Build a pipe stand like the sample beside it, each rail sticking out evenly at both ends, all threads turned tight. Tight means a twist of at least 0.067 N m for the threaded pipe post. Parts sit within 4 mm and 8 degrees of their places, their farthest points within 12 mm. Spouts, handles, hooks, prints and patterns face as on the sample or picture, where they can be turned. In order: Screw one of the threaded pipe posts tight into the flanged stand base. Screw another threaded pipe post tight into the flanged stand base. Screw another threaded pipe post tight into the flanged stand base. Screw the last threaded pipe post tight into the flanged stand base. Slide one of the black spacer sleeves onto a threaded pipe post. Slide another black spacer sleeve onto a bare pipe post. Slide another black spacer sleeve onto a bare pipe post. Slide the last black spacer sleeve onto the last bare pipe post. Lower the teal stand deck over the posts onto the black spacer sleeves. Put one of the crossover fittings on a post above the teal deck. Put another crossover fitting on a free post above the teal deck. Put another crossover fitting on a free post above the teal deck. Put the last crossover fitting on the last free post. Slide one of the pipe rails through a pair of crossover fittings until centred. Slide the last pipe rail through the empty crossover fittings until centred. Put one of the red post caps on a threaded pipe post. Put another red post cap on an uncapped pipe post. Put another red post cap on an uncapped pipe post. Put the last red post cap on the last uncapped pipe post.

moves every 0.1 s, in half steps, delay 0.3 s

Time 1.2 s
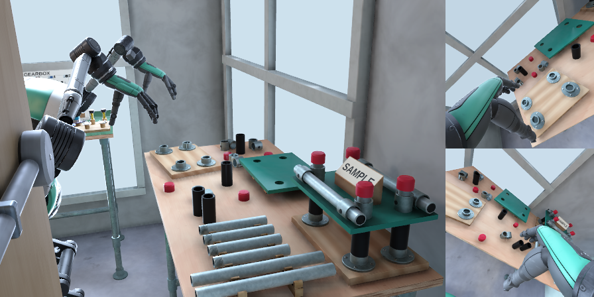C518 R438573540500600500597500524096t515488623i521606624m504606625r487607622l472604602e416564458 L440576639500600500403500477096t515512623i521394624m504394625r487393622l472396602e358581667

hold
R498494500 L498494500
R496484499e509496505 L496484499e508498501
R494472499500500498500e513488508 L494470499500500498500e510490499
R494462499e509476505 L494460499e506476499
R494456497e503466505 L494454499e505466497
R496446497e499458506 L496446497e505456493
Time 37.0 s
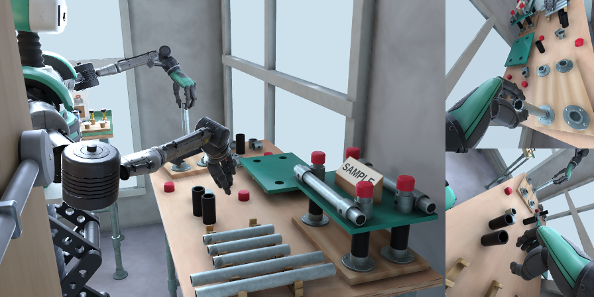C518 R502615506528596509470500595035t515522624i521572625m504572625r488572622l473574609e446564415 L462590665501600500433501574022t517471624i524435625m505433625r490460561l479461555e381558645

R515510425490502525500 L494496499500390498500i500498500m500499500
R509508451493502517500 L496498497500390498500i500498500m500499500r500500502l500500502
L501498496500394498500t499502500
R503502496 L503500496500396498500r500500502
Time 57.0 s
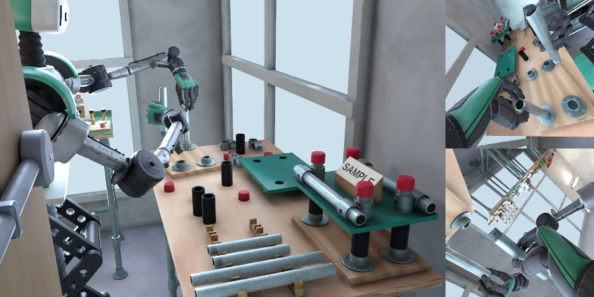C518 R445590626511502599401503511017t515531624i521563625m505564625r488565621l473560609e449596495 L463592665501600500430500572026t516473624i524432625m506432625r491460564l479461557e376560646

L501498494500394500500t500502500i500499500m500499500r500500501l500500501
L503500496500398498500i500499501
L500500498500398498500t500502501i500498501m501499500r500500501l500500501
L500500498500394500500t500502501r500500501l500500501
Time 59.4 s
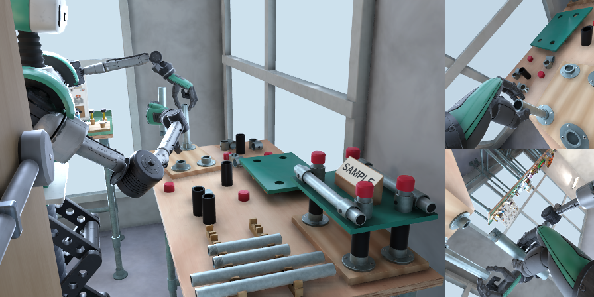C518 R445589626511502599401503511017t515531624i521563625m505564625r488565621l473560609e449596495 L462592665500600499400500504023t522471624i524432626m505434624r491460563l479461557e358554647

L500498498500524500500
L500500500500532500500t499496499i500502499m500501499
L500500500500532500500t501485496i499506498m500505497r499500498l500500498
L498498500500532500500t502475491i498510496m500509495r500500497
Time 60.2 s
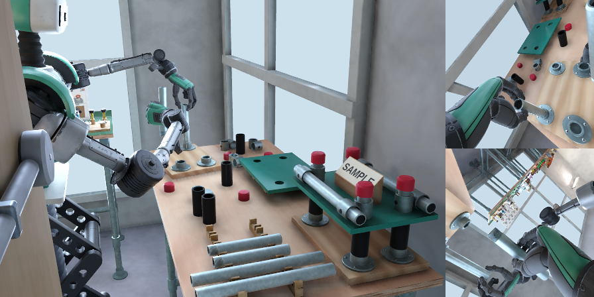C518 R445589626511502599401503511017t515531624i521563625m503564624r488564621l473560609e449596495 L462592665500600500405500532019t516469624i523435625m506436624r490460564l478461558e362556647

Lt499475490r500500497l500500498
R498498500 Lt499479493i499512497m500509497
R489498519e501488518 L498498498500498500500t499491498i500505499m500504499r500500499l500499500
R480496544e503472537 L500498498500496500500t500501500i500499500m500499500r500500502l500500501
R480496540e501474535 L500498500500494498500t500501500r500500502
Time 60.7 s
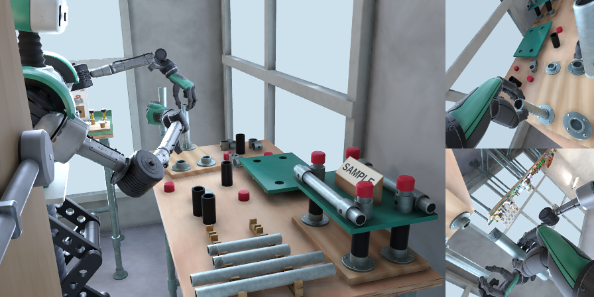C518 R445589626511502599401503511017t515531624i521563625m503564624r488564621l473560609e449596495 L462592665500600500408500538018t518469624i523435625m506436624r490460561l479460555e364557647

Re500488514 L498496500500494498500t500501500i499498500m500498500
R498498500 L496466497500494500500t500501500i500498500m500497500
L495426495500494502500t500505500i500496500m500495500l501500501
L480408483499488504500t499510500i500490500m500489500r500500502l500500502
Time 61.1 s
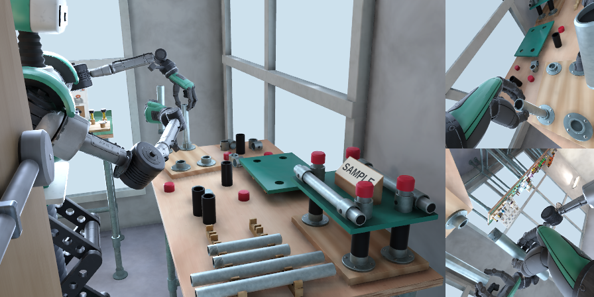C518 R442590633511502599401503511017t515531624i521563625m503564624r488564621l473560609e449592501 L462592665501600500406501535022t518472624i524434626m506435625r491460561l478460555e363557647

L460414470499480508500t498509500i500492500m500491500
L445424462499472510500r500500502l500500502
L437432459497466508500t498503500r500500502l500500502
L442440453499464506500
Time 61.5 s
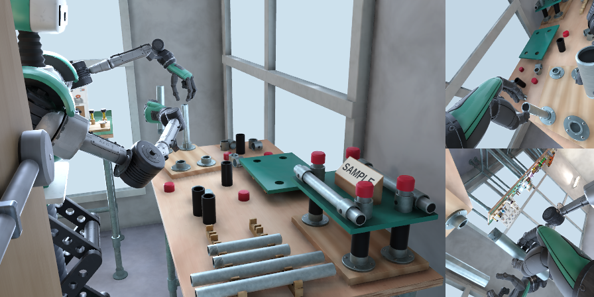C518 R442589633511502599401503511017t515531624i521563625m503564624r488564621l473560609e449592501 L459577663499600499404499528036t517478624i524427626m506427625r491460562l479460556e361553647

L451448448499464504500m501500501r500500502
L466456441502464502500
L483464435502464500500l501501501
Rt498523492 L492472430503466496500
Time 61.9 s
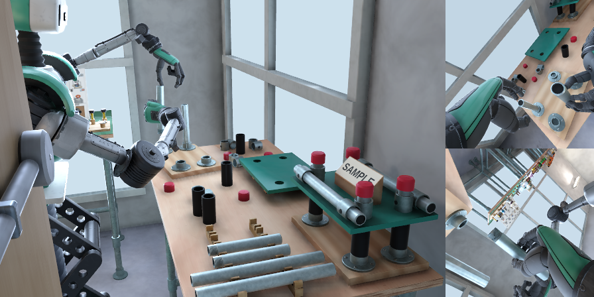C518 R442589633511502599401503511017t515531624i521563625m503564624r488564621l473560609e449592501 L448565655494600498400494507043t515482624i524424626m506424625r491460564l478460558e351548646

L496478433503466492500
L494484445503470492500
L494488457503476492500
L498492473503486496500
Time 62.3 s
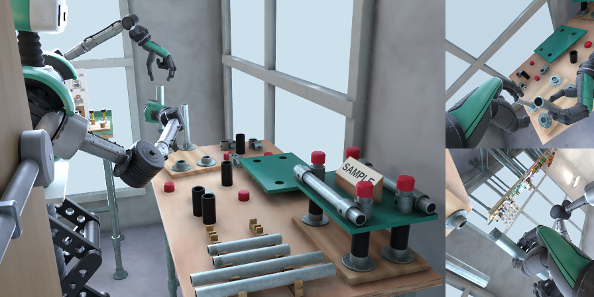C518 R442589633511502599401503511017t515531624i521563625m503564624r488564621l473560609e449592501 L443557640496600498402496478044t515482624i524424626m507424626r491460566l479461559e345544644

L499496490500494498500
hold
hold
hold
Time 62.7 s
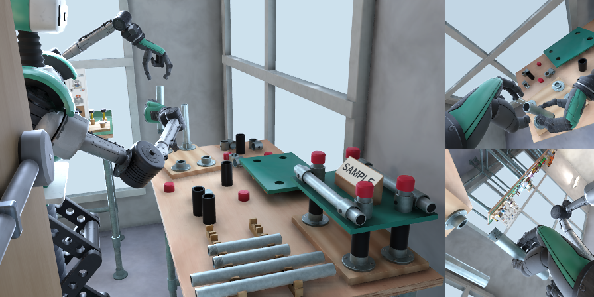C518 R442589633511502599401503511017t515531624i521563625m503564624r488564621l473560609e449592501 L442555633501600501407501464044t515482624i524424626m507424626r491460566l479461559e345544644

hold
L500500498
R500496500 L500502498
hold
hold
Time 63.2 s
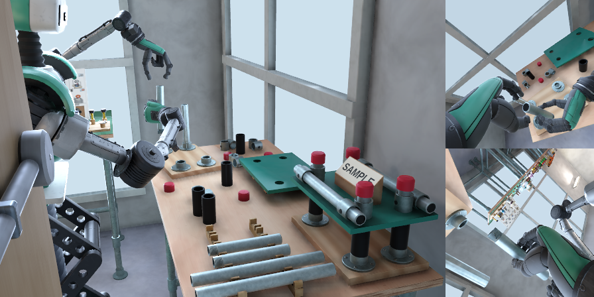C518 R442589633511502599401503511017t515531624i521563625m503564624r488564621l473560609e449592501 L442555633501600500407501464044t515482624i524424626m507424626r491460566l479461559e345544644

L498500500
hold
R498498498504500499500
R498500500515500494500
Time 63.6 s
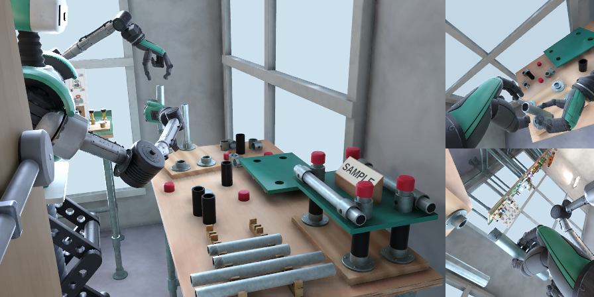C518 R442589633511502599401503511017t515531624i521563625m503564624r488564621l473560609e449592501 L442555632501600500407501464044t515482624i524424626m507424626r491460566l479461559e345544644

R498502502519500493500e462538509
R498502500513500496500
hold
hold
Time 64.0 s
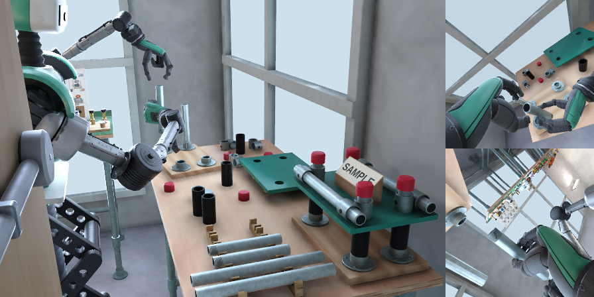C518 R442589633511495599401504511017t515531624i521563625m503564624r488564621l473560609e447594501 L442556633501600500407501464044t515482624i524424626m507424626r491460566l479461559e345544644

hold
L500512498
L498526498
L498538500
L498542500
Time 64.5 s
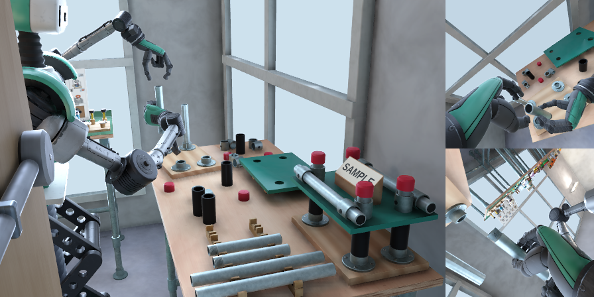C518 R441589633511491599401505511017t515531624i521563625m503564624r488564621l473560609e444598502 L442556633501600500407501464044t515482624i524424626m507424626r491460566l479461559e345544644

L498540498e483498493
R500498500 L498532498e489498494
L500516498500500500500e494496497
L498508500e496502499
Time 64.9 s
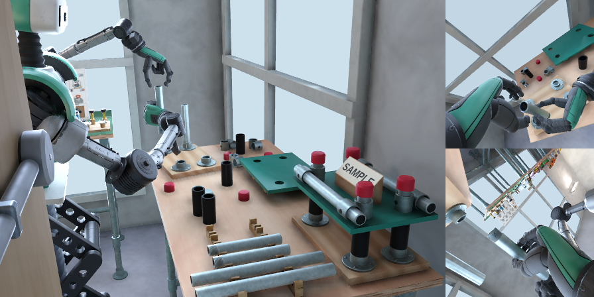C518 R441589633511491599401505511017t515531624i521563625m503564624r488564621l473560609e444598502 L442563633501600500407501464044t515482624i524424626m507424626r491460566l479461559e341542643

Le500502500
hold
hold
Ri499485495m501492497r500498500 Lt500497500i500503500m500504500
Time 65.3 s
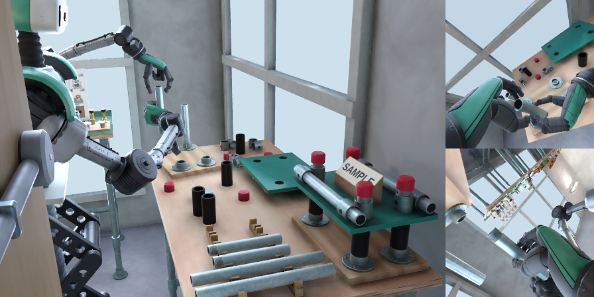C518 R442589633511491599401505511017t515531624i521563625m503564624r488564621l473560609e443597502 L442568633500600500407500464044t515482624i524424626m507424626r491460566l479461559e339542642

Lt500495500i500506500m500506500
hold
Lt500496500i500506500m500506500
Lt500496500i500506500m500506500
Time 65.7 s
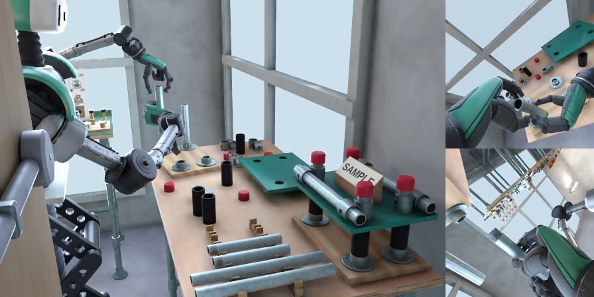C518 R441589633511491599401505511017t515531624i521563625m504564625r487565621l473560609e443597502 L442568632500600500407500464039t515480624i524427626m507427626r491460566l479461559e339542642

Li500506500m500506500
Lt500496500i500506500m500506500
Lt500496500i500506500m500506500
Lt500496500i500506499m500501499
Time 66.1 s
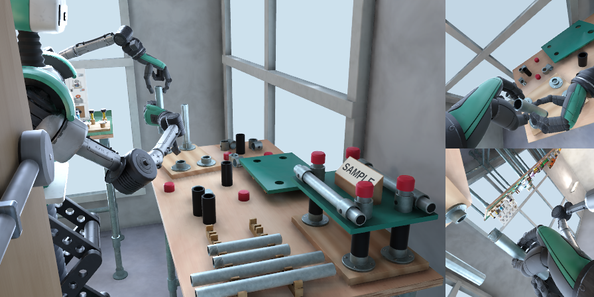C518 R441589633511491599401505511017t515531624i521563625m504564625r487565621l473560609e443597502 L442568632500600500407500464028t515476624i524433626m507433626r491460566l479461559e339542642

Lt500499500i500502499m500502499
Lt501488497i499506498m499506497r499499499l500500499
Lt502478493i498511496m499512495r500500497l500500497
Lt502476492i498513496m499513495
Lt502476492i498514496m499513495r500500497
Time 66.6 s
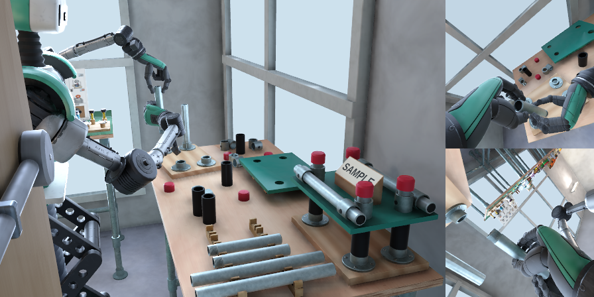C518 R441589633511491599401505511018t514531624i521563625m504564625r487565622l473560609e443597502 L442568633500600500407500464022t515474625i524438626m507436626r491460566l479461559e339542642

Lt502476492r500500497l501499498
Li497513495l501499498
Lt502475491r500500497l501499498
Rt499518495i500489497m500494498 Lr500500497l500500498
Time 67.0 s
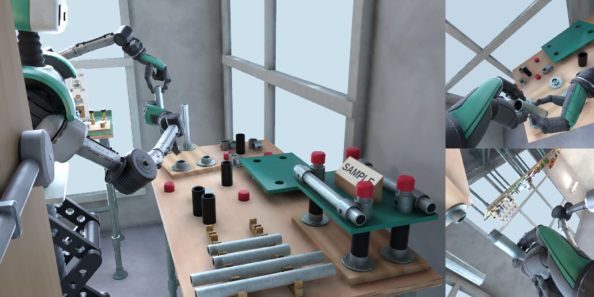C518 R441589633511491599401505511018t514531624i521563625m504564625r487565622l473560609e443597502 L442568633500600500407500464019t515472624i524439626m506438625r491460563l479461557e339542642

Rt500506498i500496499m500498499r500499500
Rt500499500i500501500m500501500r500501500l500501500 Lt503475491i498514495r500499497l500500498
Rt500499500i500501500m500501500r500502500l500502500
Rt500499500i500502500m500502500r500502500l500503500
Rt499498500i500502500m500502500r500503500l500503500 Lr499499499l500499499
Rt500494500i500506500m500506500r500505500l500507500
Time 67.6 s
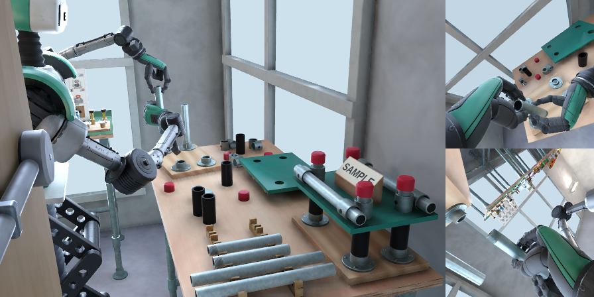C518 R441589633511491599401505511021t515529624i521564625m504565625r487566622l473561609e443597502 L442568633501600500407500464018t515472624i523438625m505438625r491460558l479460553e339542642

Rt500489500i500510500m500511500r500510500l499515500
Rm500509500r500508500l500513500 Lt502475491m500513494r500498499l500499499
Rm500505500l500510500
hold
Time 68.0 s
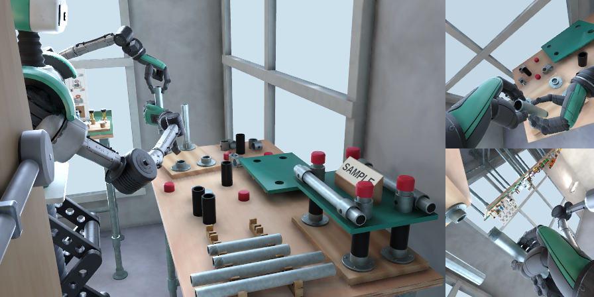C518 R442589633511491599401505511028t515525624i521568626m504569625r487570622l473566609e443597502 L442568632500600500407500464018t515472624i523438625m505438625r490459557l479459552e339542642

hold
hold
hold
hold
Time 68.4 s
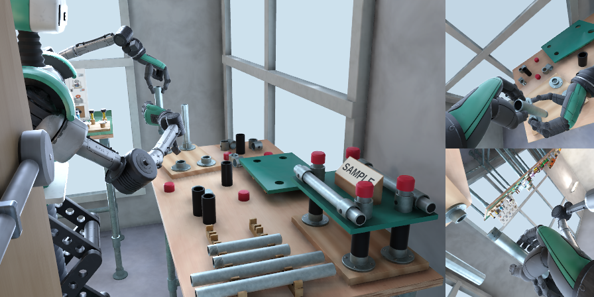C518 R441589633511491599401505511043t515517624i521576626m504576625r487577622l473579609e443597502 L442568633500600500407500464018t515472624i523438625m505438625r490457556l478458551e339542642

R498500498
R499500492
R496502469
R492504444 L500498502
R492506432e514524431 L497502522
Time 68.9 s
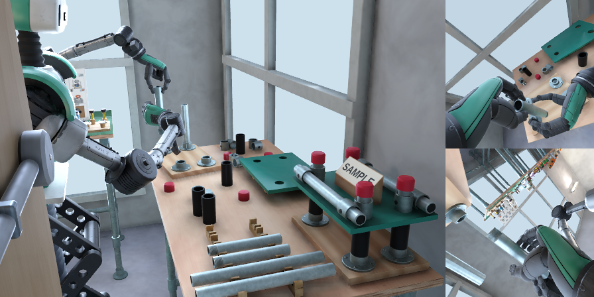C518 R441589633511491599401505511044t515517624i521576626m504576625r487577622l473579609e443597501 L442568633500600500407500464018t515472624i523438625m505438625r490457556l478458551e339542642

R491504434e513520435 L495510546
R494502459e506512460 L494516570
Re500504486 L492522586500502500500t502474490i498515494
L490518579t502473490
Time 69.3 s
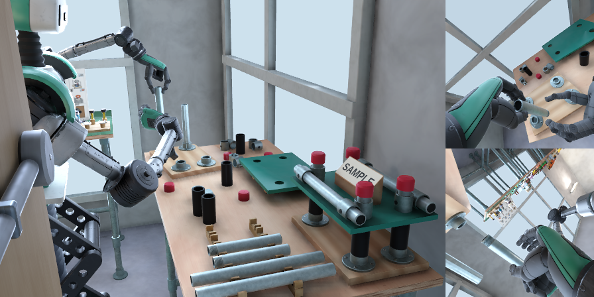C518 R440590622511491599401505512044t515517624i521576626m504576625r487577622l473579609e445601492 L442569636500600500407500464018t515472624i523438625m505438625r490457556l478458551e338542642

L491514563
L495506532502500500500
L499500508
hold
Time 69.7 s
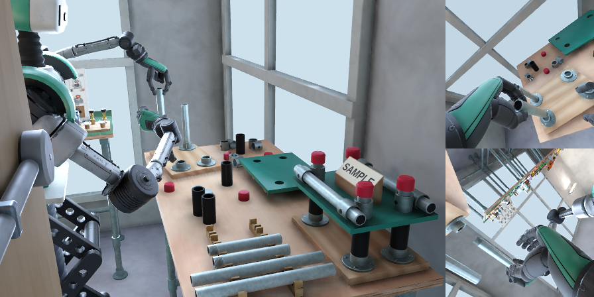C518 R440591619511491599401505511044t515517624i521576626m504576625r487577622l473579609e446603486 L440573652500600499406500465018t515471624i524439625m505438625r490457556l478458551e334541640

hold
hold
hold
L500494500
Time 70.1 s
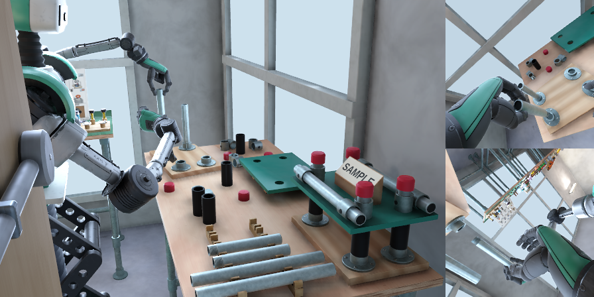C518 R440591618511491599401505511044t515517624i521576626m504576625r487577622l473579609e446603487 L440574655500600500406500465018t515472624i524439625m505438625r490457556l478458551e334540640

hold
hold
hold
L500522498502500502500
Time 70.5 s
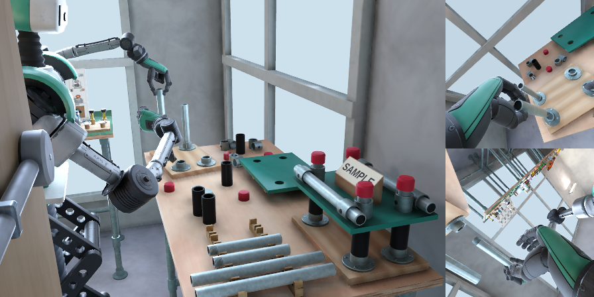C518 R440591618511491599401505511044t515517624i521576626m504576625r487577622l473579609e446603487 L440574655500600500407500465018t515472624i524439625m505438625r490457556l478458551e334541640

L499546496
L499554496502500502500
L498546498502500502500
L500532498
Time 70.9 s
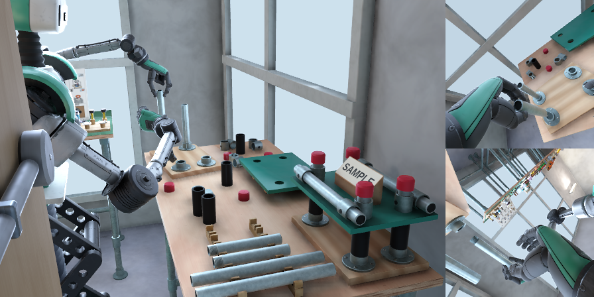C518 R440591618511491599401505511044t515517624i521576626m504576625r487577622l473579609e446603487 L440577655499600501407499465018t515472624i524439625m505438625r490457556l478458551e334540640

L500520498
L500514498
L498514500
L498512500
